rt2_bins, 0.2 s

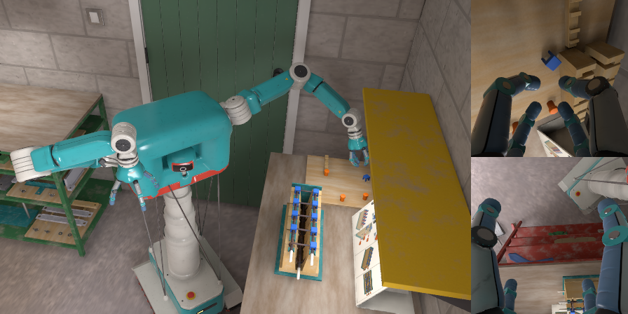R 322 -266 369, 0 1 -100, 0 100 1, 126, tips 0 -73 123, 72 0 123, 0 72 123, -72 0 123. L 356 734 104, 40 12 -91, 5 99 15, 33, tips 0 23 123, 23 0 123, 0 -23 123, -23 0 123. Base. Camera 1306 -509 1287, -67 41 -62, 52 86 1

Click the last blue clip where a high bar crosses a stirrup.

0 128 128 128 128 128 128 0 128 128 128 128 128 128 128 128 128 128 128 128 131 137 115 128 129 131 189 128 128 128 128 128 128 128 128 128 128 128 128 128 128 128
